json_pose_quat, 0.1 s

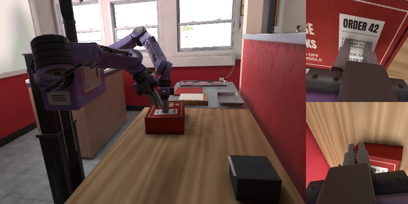R 476 -146 1002, 47 2 -88, -88 -1 -47, 9. L 482 38 916, 0 0 -100, 1 -100 0, 30. Base. Camera 603 -975 1264, -17 94 -29, 99 16 -6
{"right": {"position": [0.476, -0.146, 1.002], "rotation": [0.178, -0.691, 0.681, -0.165], "gripper": 0.009}, "left": {"position": [0.482, 0.038, 0.916], "rotation": [0.000, -1.000, -0.006, -0.002], "gripper": 0.030}, "base": [0.000, 0.000, 0.000]}

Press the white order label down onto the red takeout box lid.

{"right": {"position": [0.479, -0.149, 1.001], "rotation": [0.175, -0.691, 0.681, -0.167]}, "left": {"position": [0.482, 0.037, 0.912], "rotation": [-0.001, -1.000, -0.006, 0.001]}}
